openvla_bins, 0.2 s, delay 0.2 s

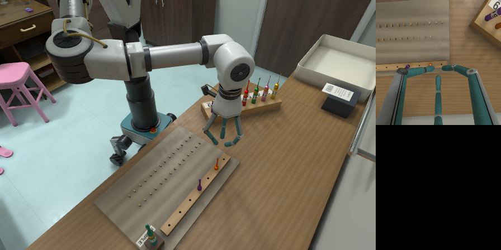R 112 52 747, 1 67 74, 95 -23 20, 23, tips 0 -18 199, 16 9 199, -16 9 199. Base. Camera 724, -1 -67 -74

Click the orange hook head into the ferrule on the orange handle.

126 134 127 128 127 127 34 128 128 128 128 128 128 128 128 128 128 128 128
